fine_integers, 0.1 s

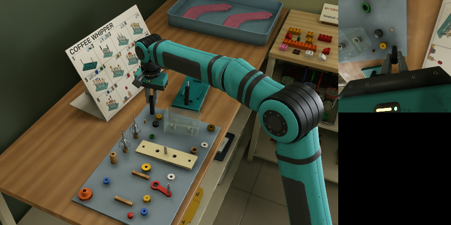R 625 -546 74, 0 0 -100, 97 -23 0, 17. Camera 458 527 980, 7 -74 -67, -100 -10 1
62453,-54636,7363,-24577,-19533,-38,1677

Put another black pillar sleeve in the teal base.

61970,-55395,11205,-24596,-19541,-38,0
